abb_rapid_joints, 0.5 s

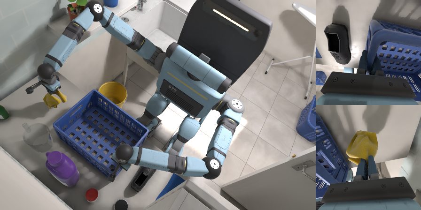R joints -33 130 19 88 -60 74 12, 600 -559 1045, 0 -9 -100, 1 -100 9, 6. L joints 97 8 -90 71 -84 93 -117, 664 -21 1006, 0 0 -100, 0 -100 0, 10. Torso joints 186. Camera 935 116 2107, -52 -15 -84, -56 80 20
T_ROB_R: MoveAbsJ [-33.4,130.3,19.1,87.8,-60.1,74.2,12.0], vmax, fine, tool0;
T_ROB_R: g_MoveTo 6.0;
T_ROB_L: MoveAbsJ [97.2,8.3,-90.2,71.2,-83.6,93.1,-116.9], vmax, fine, tool0;
T_ROB_L: g_MoveTo 10.0;
Set_torso [186.4];

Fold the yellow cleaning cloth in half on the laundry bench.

T_ROB_R: MoveAbsJ [-33.1,132.6,18.9,88.5,-61.0,74.5,14.0], vmax, fine, tool0;
T_ROB_R: g_MoveTo 4.7;
T_ROB_L: MoveAbsJ [97.2,8.3,-90.2,71.2,-83.6,93.0,-116.9], vmax, fine, tool0;
T_ROB_L: g_MoveTo 47.3;
